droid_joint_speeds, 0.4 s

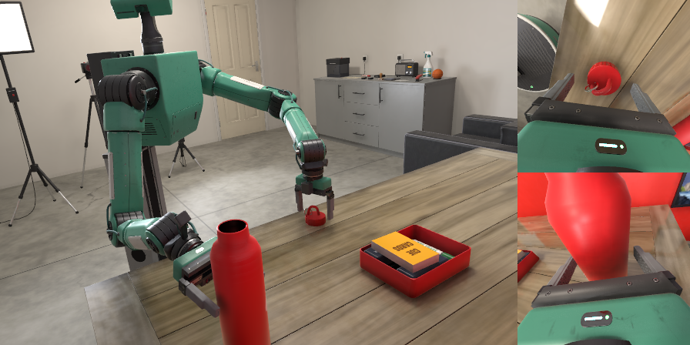R joints -1 16 43 102 -148 41 -17, 528 -689 151, 85 -43 -30, -45 -89 -1, 110. L joints 71 -2 -97 64 -105 76 130, 602 -109 39, 1 0 -100, 88 -48 0, 109. Torso joints 655. Camera 748 -1230 576, -26 91 -32, 96 25 -9

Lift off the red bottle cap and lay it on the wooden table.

[-0.32, -0.16, 0.16, 0.49, 0.08, 0.16, 0.07, 0.00, 0.18, 0.38, 0.04, 0.87, -0.44, -0.23, 0.57, 0.00, 0.000]
